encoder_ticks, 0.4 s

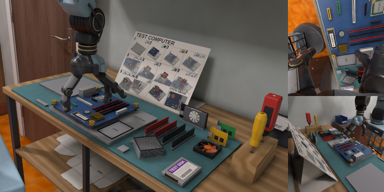R joints -28 10 -2 130 1 39 27, 469 209 104, 1 1 -100, 100 -1 1, 124, tips 0 -77 176, 30 121 160, 0 70 178, -30 124 157. Torso joints 463. Base. Camera 79 -598 514, 57 73 -39, 80 -59 8
1725,2160,2031,3532,2057,2490,2352,124,0,-77,176,30,121,160,0,70,178,-30,124,157,463,0,0,2048

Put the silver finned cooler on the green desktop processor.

1738,2160,1948,3541,2045,2474,2618,101,0,-65,175,30,124,157,0,59,178,-30,124,157,463,0,0,2048
